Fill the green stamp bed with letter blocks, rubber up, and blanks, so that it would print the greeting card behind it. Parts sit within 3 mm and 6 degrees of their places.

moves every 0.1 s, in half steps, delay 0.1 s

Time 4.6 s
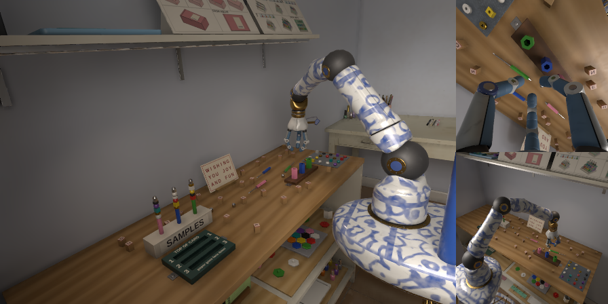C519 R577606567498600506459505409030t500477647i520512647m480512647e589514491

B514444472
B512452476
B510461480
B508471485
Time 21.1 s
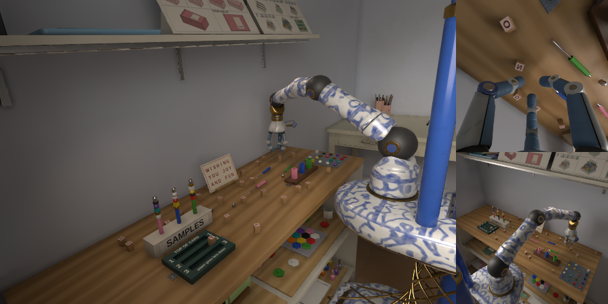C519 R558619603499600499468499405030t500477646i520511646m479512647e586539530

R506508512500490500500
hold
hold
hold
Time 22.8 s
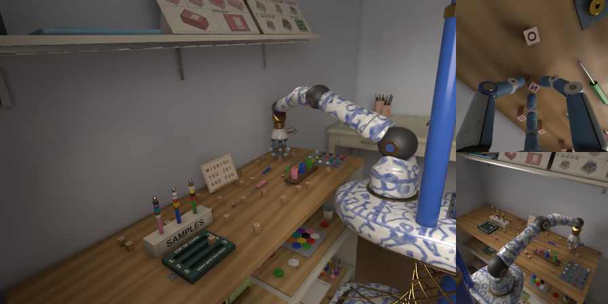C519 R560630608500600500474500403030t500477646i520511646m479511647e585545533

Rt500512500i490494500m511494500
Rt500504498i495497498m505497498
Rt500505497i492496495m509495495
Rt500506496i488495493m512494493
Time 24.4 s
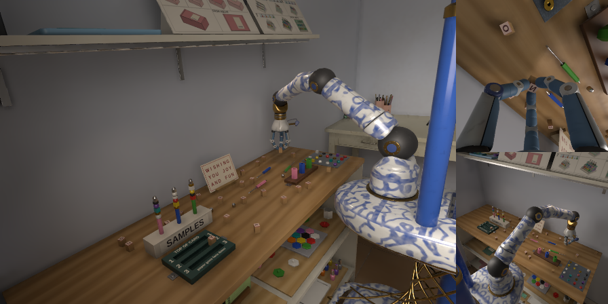C519 R558614590499600501466501406015t500487645i515507646m486507646e585524516

R494480367498514499500
R495486365498514499500
R493492366497514500500
R493494366497514500500
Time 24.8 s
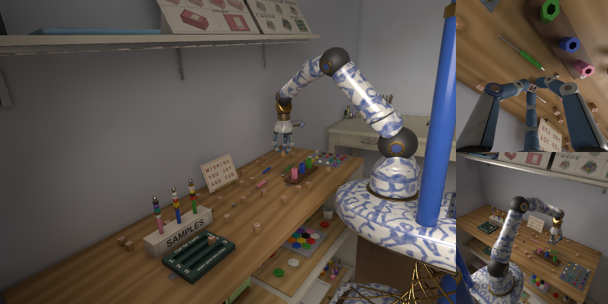C519 R557610562498600502457501410014t500487645i515507646m486507646e590509497

R493498366497514500500
R494502364497514500500e535466428
R494508367496514499500e536472436
R492512376497514500500
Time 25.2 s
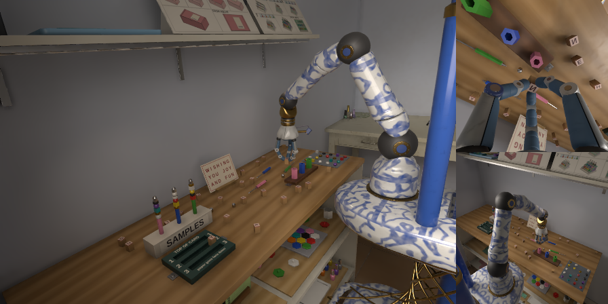C519 R555611534498600501448500414014t500487645i515507646m486507646e599501482

R494514408498510499500
R496512441498506499500
R497508472t500504498m512497494
hold
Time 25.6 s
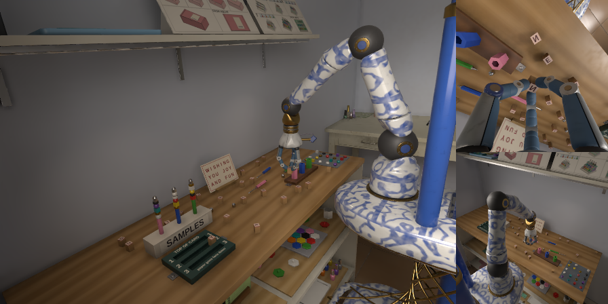C519 R554613520498600501444500417014t500487645i515507646m486507646e602499477

hold
hold
B500501500
B500505500
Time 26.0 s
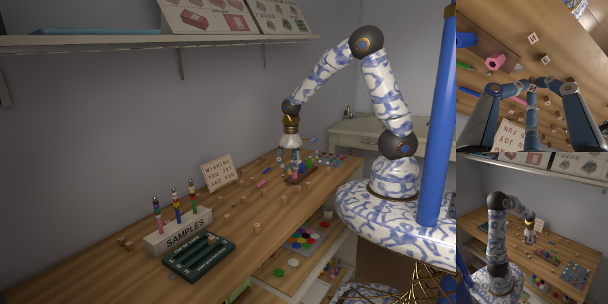C519 R554613520498600501444499417014t500487645i515507646m486507646e602499477

Ri488497495m511496495 B500511500
B500517500
B501522500
B501528501
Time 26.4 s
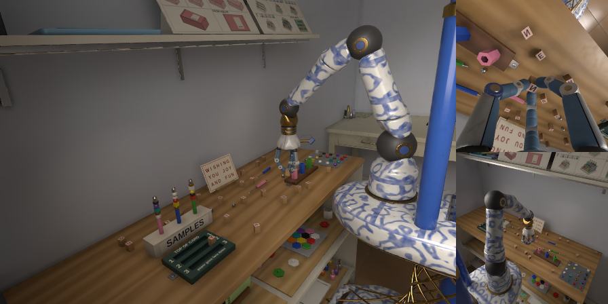C519 R550613516498600500444499417014t500487645i515507646m486507646e598499472

R500500500 B501533501
B500538501
B501542500
B501545500
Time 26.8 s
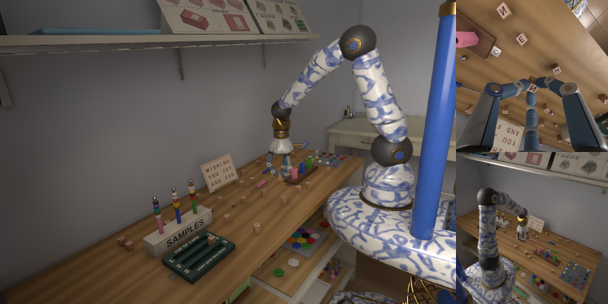C519 R539613505498600500444499417014t500487645i515507646m486507646e587499461

B501548500
B501551501
B501554501
B501556501
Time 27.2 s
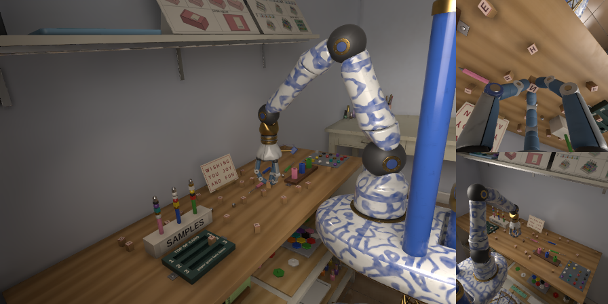C519 R524613489498600500444499417014t500487645i515507646m486507646e573499446

B501556501
Rm511497495 B501556501
B501556501
B501555500
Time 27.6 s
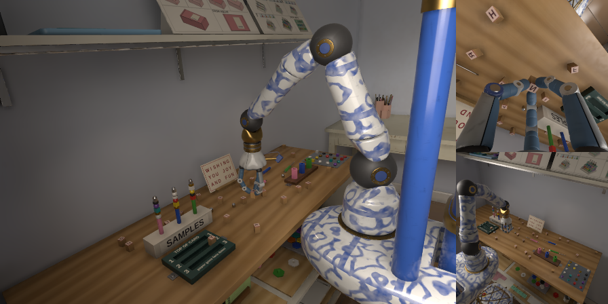C519 R508613472498600500445499417015t500487645i515507646m486507646e556499429

B501554500
B501551501
Ri488497495 B501548501
B501545501
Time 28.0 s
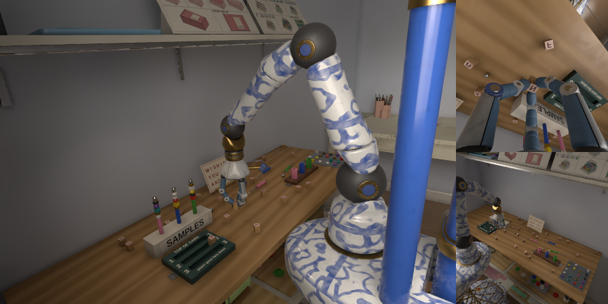C519 R493613456498600501445499417015t500487645i515507646m486507646e541499413

B501542500
B501537500
Rm512497495 B501532500
B500527501
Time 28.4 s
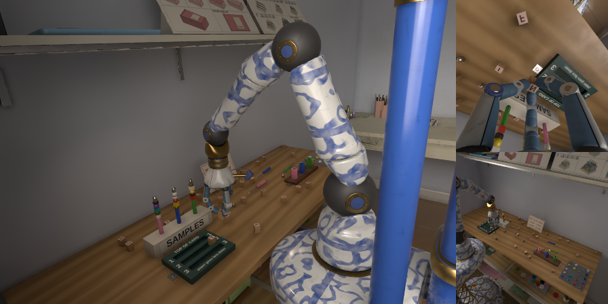C519 R482613445498600501445499417015t500487645i515507646m486507646e530499401

Ri487497494 B500522501
B500516500
B501511500
hold
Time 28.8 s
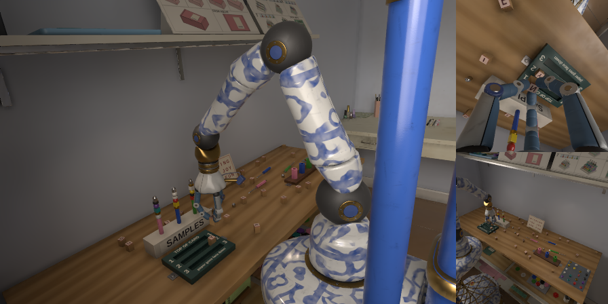C519 R477613439498600501445499417015t500487645i515507646m486507646e525499396

hold
hold
hold
hold
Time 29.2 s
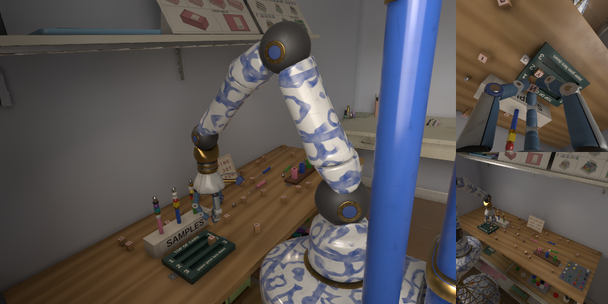C519 R477613439498600500445499417015t500487645i515507646m486507646e525499396

R494496488500502500500
R485494470500504500500t500503499
R472496442500508500500
R462498420499510502500
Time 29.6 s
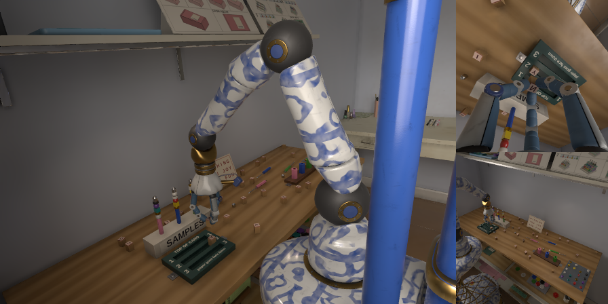C519 R474612433498600501442499418015t500487645i515507646m486507646e526499394

R454506407499512502500
R454514407499512502500
R462530420499510502500
R471540438499510502500
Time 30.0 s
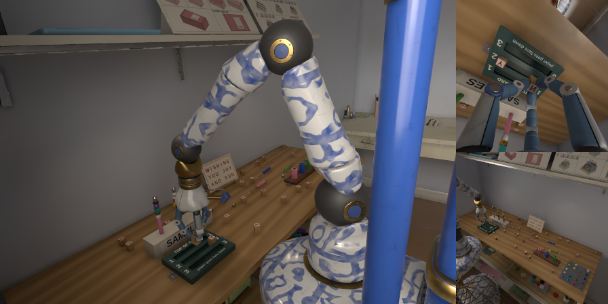C519 R464616415497600501436499423015t500487645i515507646m486507646e523500389

R483536463
R494524485
R500510497m512496494
hold
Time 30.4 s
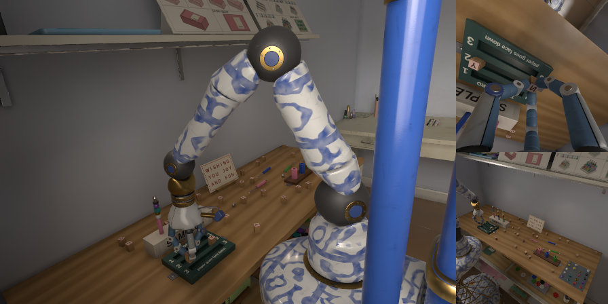C519 R462621410497600501434498425015t500487645i515507646m486507646e518502387

R500500500
hold
Rm512497494
hold
hold
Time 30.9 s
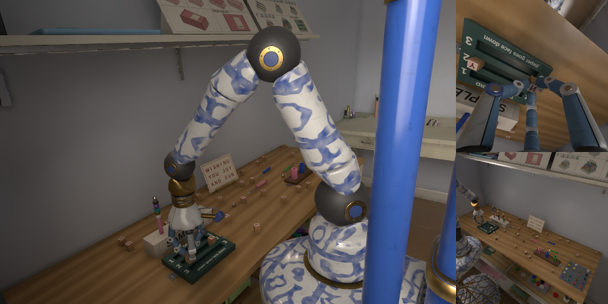C519 R462621410497600501434498425015t500487645i515507646m486507646e518502387

R502500501
R502504501500502500500
R503506500
R503508500498500499500
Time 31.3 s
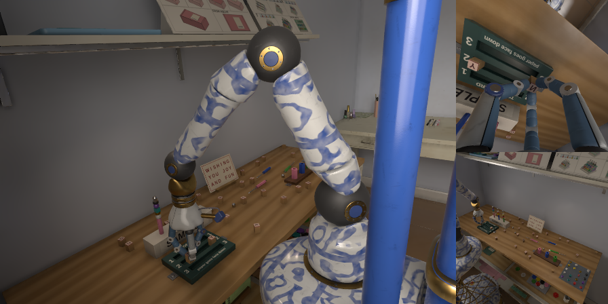C519 R462622410497600501433498426015t500487645i515507646m486507646e518502387

R504510501
R504512501
R506510499
R503510500499502502500
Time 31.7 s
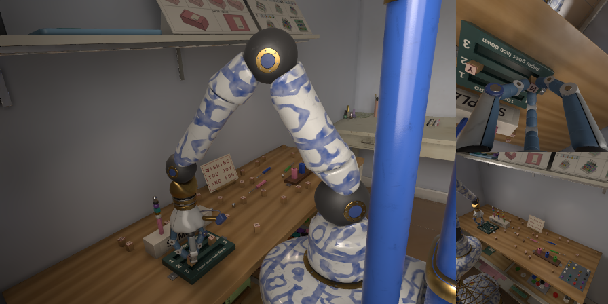C519 R463624410497600500434498425015t500487645i515507646m486507646e517502388

R502510501
R500512500
R500512500
R500510500
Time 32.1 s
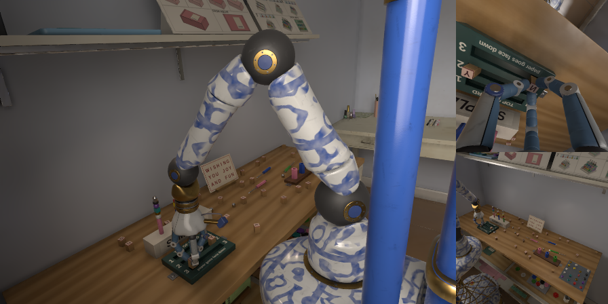C519 R463626410496600499433497426015t500487645i515507646m486507646e515503388

R500510500
R498508499e489506491
R498506499e492504491
Re497502497
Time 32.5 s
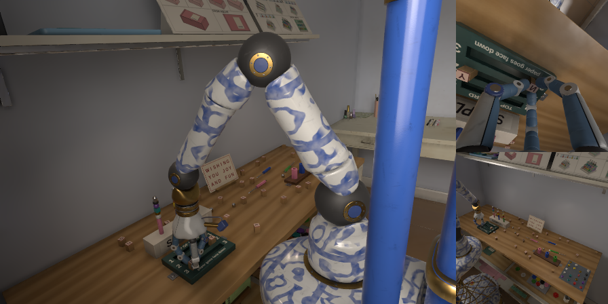C519 R463628409497600499433497426015t500487645i515507646m486507646e513504387

hold
hold
hold
Rt500502499i494499497m506498497
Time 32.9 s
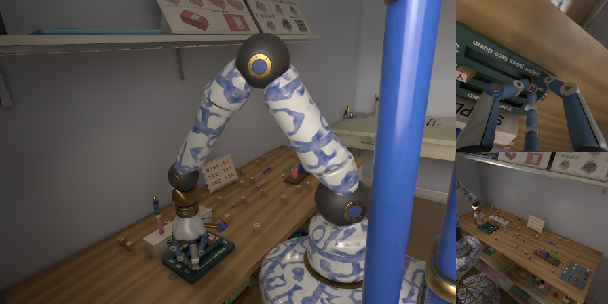C519 R463629409497600499433497426015t500487645i515507646m486507646e513504387

Rt500499500i499500500m501500500
Ri501500500m499500500
Rt500498500i501501500m499501500
Rt500498500i502501500m498501500
Rt500497500i502502500m498502500
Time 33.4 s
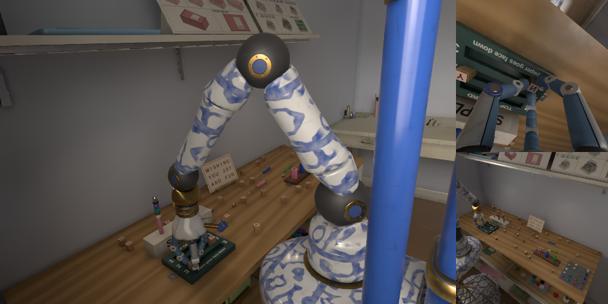C519 R463629409497600499433497426018t500485645i517508646m484508646e513504387

Rt500494501i504503500m496503500
Rt500494501i503503500m497503500
Rt500495501
hold
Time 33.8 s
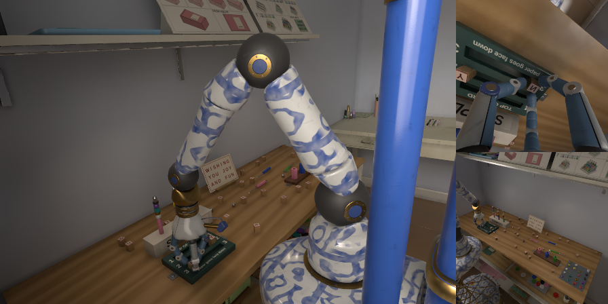C519 R463629409497600499433497426028t500479646i520511646m480511646e513504387

R500494500
R500488500t500499500
R493474502501506498500
R477458507501520498500
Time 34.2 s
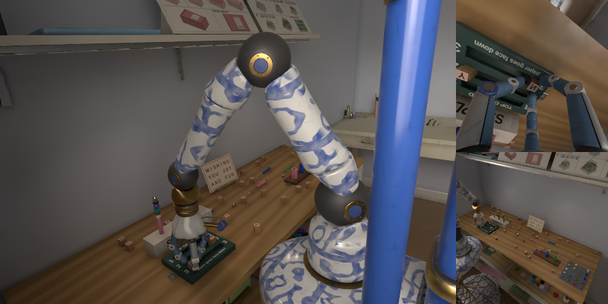C519 R463627409497600499433497426030t500477646i520511646m480511646e515503387

R448456517501540498500
R414468533504562498500
R391482546505578497500
R381492553505584497500
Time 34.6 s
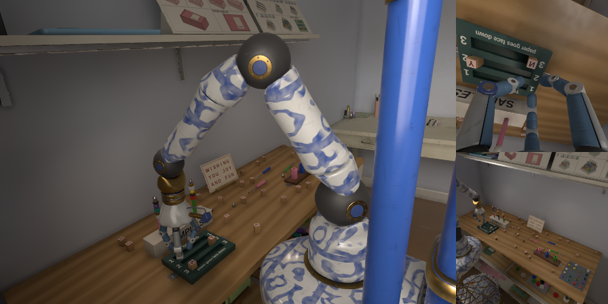C519 R450619415499600503412500453031t500477646i520511646m480511646e506508384

R381498558504586495500e394588494
R382502564504586495500e393602509
R385506564504586495500e401614531
R389508565503582497500e411624557
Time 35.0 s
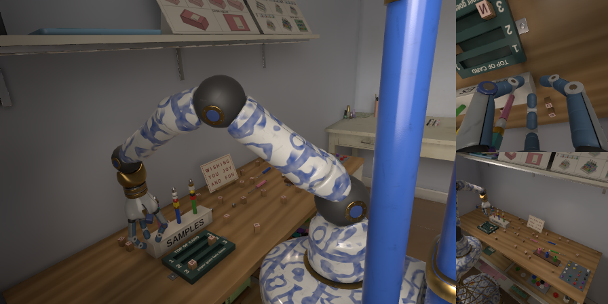C519 R426619427506600505401505513031t500477646i520511646m480511646e485529386

R406512556500570497500
R433512541498550499500
R463510527500530500500
R484506513500514503500
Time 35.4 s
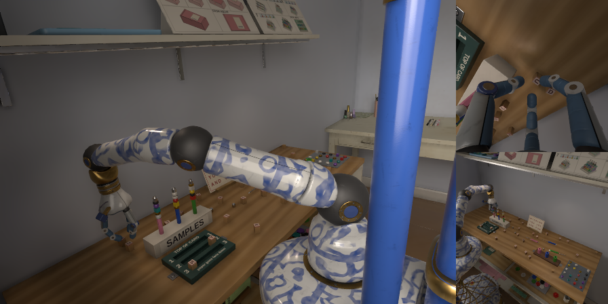C519 R409621437511599502417508555031t500477646i520511646m480511646e474550400

hold
hold
hold
hold
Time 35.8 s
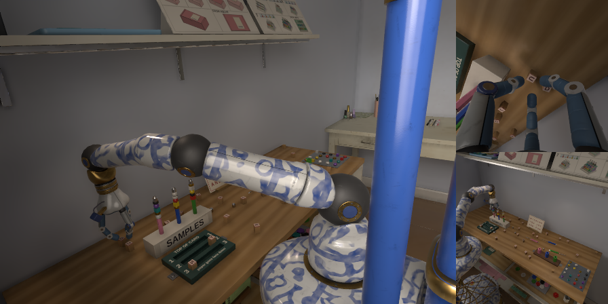C519 R408621438510599501419507558031t500477646i520511646m480511646e474550400

R503506500
R506514499
R506524499501502498500
R507530501
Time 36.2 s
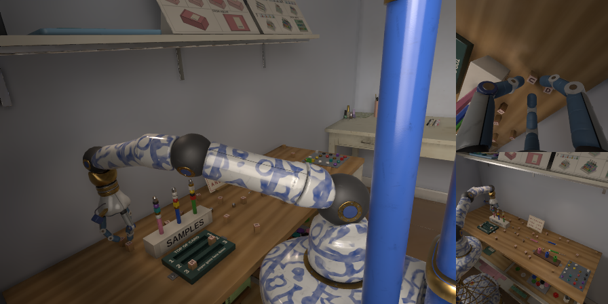C519 R409624438510599502419507558031t500477646i520511646m480511646e474550399

R506530502
R504524501
R503520500
R503514500
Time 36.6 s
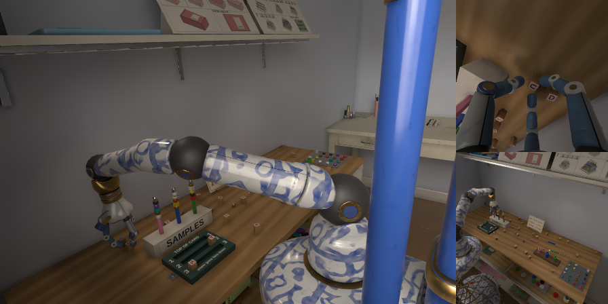C519 R410630438511599502419508559031t500477646i520511646m480511646e473552399

hold
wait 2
Rt500505500i495498500m504498500
R500500500t500510500i491495500m509495500
Rt500511500i490494500m510494500
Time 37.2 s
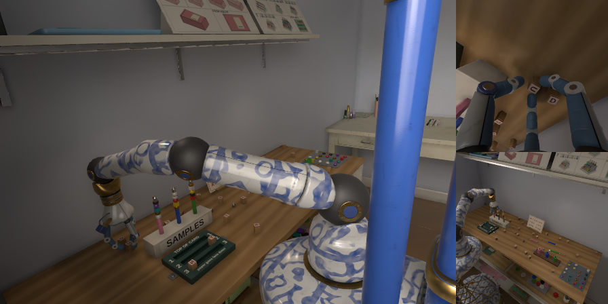C519 R410630438511599502419508559027t500479646i518511647m481511646e473552398

Rt500502499i497498498m504498498
Rt500501498i494497496m506497496
Rt500504496i490496493m510496493
hold
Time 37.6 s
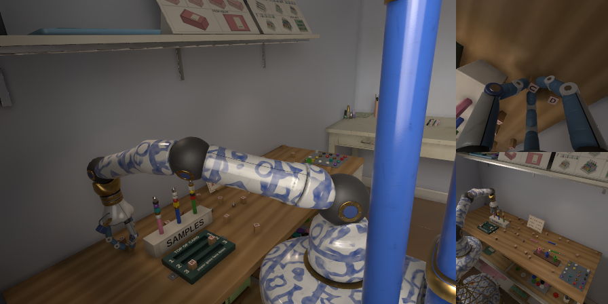C519 R410631438511599502419508559016t500485645i515507646m485507646e473552398

hold
Rt500503499i491497496m509497496
hold
hold
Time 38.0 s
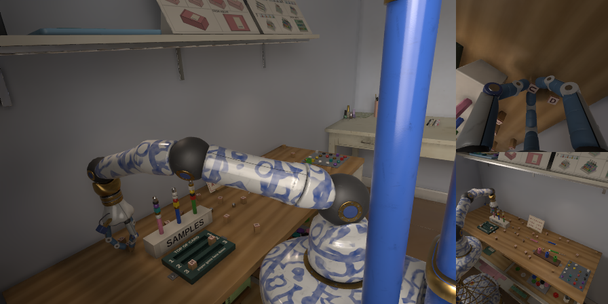C519 R410631438511599502419508559015t500486644i515507645m485506645e473552398

R500492500
R500484500
R498472490499500502500
R495464478500500503500
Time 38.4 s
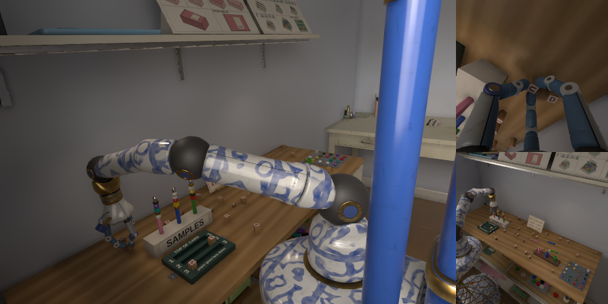C519 R410628438510599502419507559015t500486645i515507645m485506645e474550398

R489472450501500506500
R485488429499500507500
R486508437498500506500
R491522460499500504500m509498496
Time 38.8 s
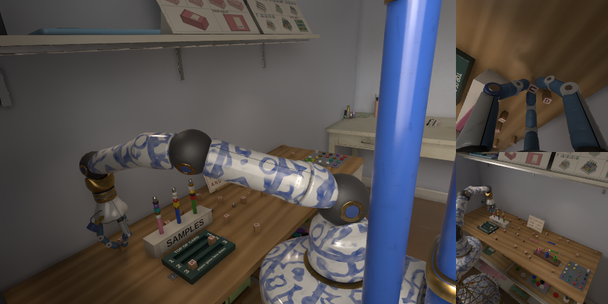C519 R407624427506600501419504559015t500486645i515507645m485506645e475545391

R497526482
R498518493
R500508500i490497496
hold
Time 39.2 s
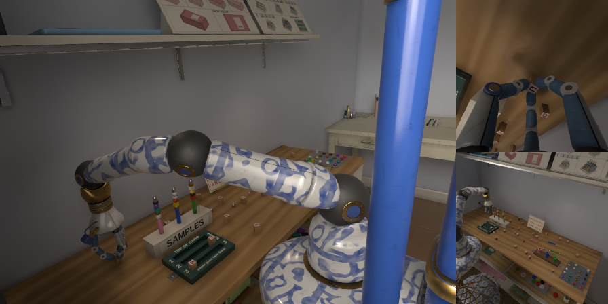C519 R406629424505600501419503558015t500486645i515507645m485507645e475546389

hold
hold
hold
R500502500
R502504501
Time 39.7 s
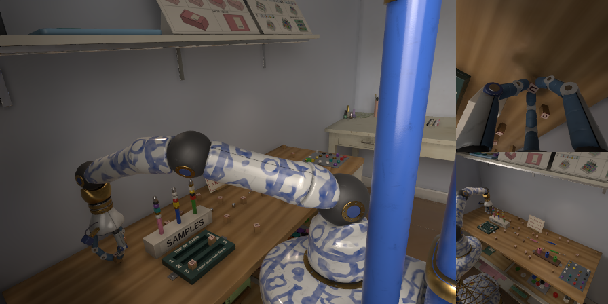C519 R406629424505600501419503558015t500486645i515507645m485507645e475546389

R500508503497500500500
R499508502
R500510500
R500508500500502500500
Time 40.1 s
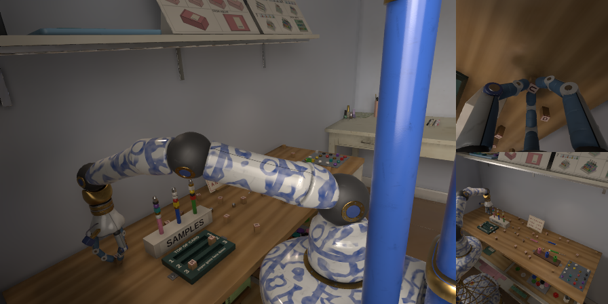C519 R406631424505600500419504559015t500486645i515507646m485507645e474547390

R500506500e498508493
R500502500500500500500
hold
R500500500
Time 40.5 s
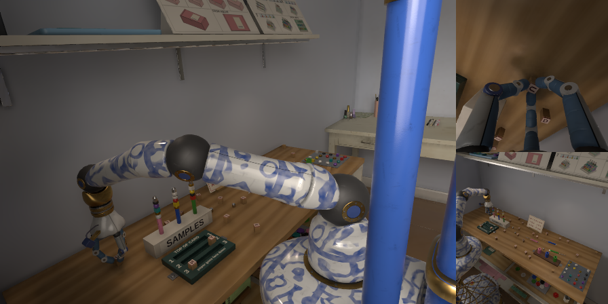C519 R406631424505600500419504559015t500486644i515507645m485507645e474548389

hold
hold
R502500501i490498495
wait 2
Rt500502499i493498497m506499498
Rt500501500i498499500m502500500
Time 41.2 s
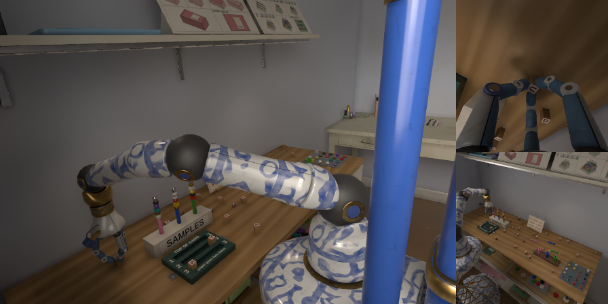C519 R406631424505600500419504559015t500486644i515507645m485507645e474548389

Rt500499500i501500500m499500500
Rt500498500i501501500m499501500
Rt500497500i501501500m498501500
Rt500497500i502502500m498502500
Rt500497500i503502500m497502500
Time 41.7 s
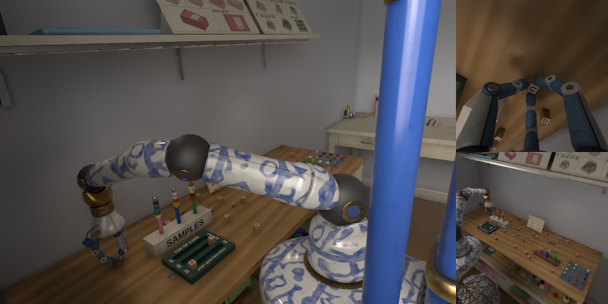C519 R406631424505600500419504559019t500484645i517508646m483508646e474548389

Rt500497500m498501500
Rt500496501i502502500m498502500
Rt500496502i501502501m499502501
R500496500i501502501m499502501
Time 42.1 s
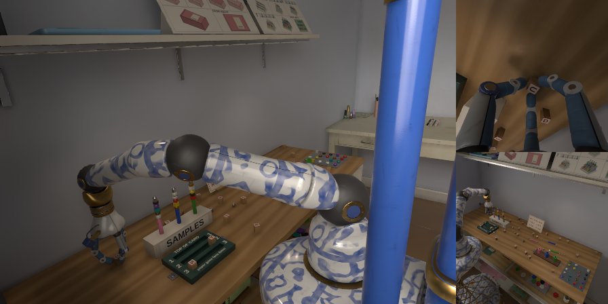C519 R406631424505600500419504559026t500480645i519510646m481509646e474548389

R500490500t500498501m499502501
R500480500500496500500
R500470500500484500500t500499500
R500466500500466500500
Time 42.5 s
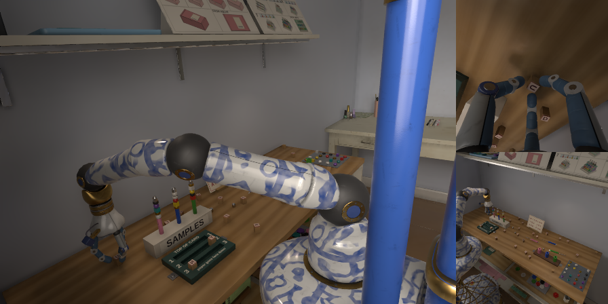C519 R406629424505600500418504557030t500477647i520511647m480511647e475546389

R502474501500440503500
R500484500500420503500
R501488498499410502500
R500490500499406502500
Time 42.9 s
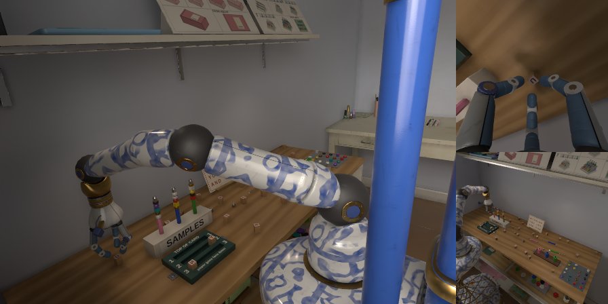C519 R406624424503600502401503515030t500477647i520511647m480512647e477542391

R502490501499406502500
R502490501499406502500
R500490500499408502500e507488511
R500492500499416502500e505490509
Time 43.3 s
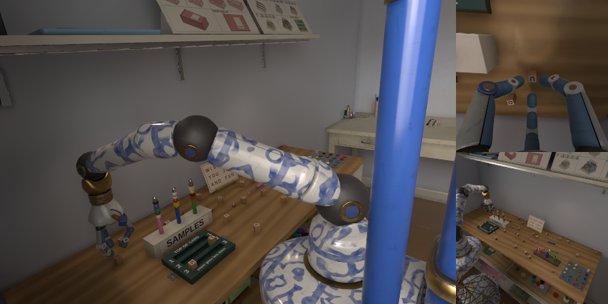C519 R406622424501600501414501449030t500477647i520511647m480512647e479538394

R498494499499438502500
R500498500498462499500
R500500500498482499500
hold
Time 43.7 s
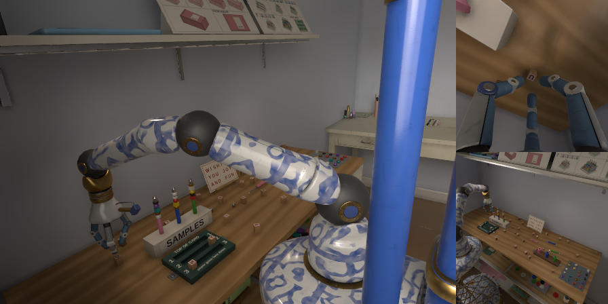C519 R406621424500600500440500420030t500477647i520511647m480512647e479537395

hold
hold
hold
R502506501
R502516504
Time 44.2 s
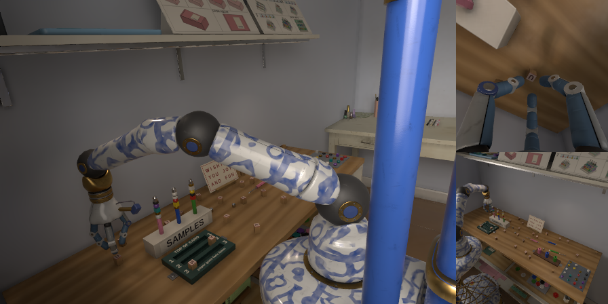C519 R406621424500600500441500419030t500477647i520511647m480512647e479537395

R503526505
R503530505
R502530504
R500526503
